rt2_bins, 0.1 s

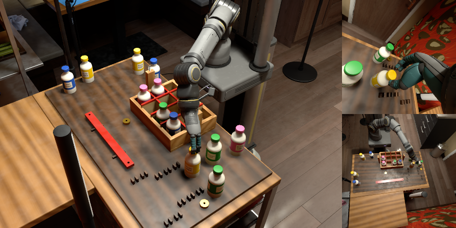R 498 409 150, 0 -1 -100, 50 87 -1, 36, tips 13 15 104, 20 64 105, 6 64 105. Base. Camera 992 979 977, -43 -59 -68, -81 58 0

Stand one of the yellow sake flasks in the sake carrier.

0 128 128 128 128 128 128 140 128 128 128 128 128 128 128 128 128 128 128 128
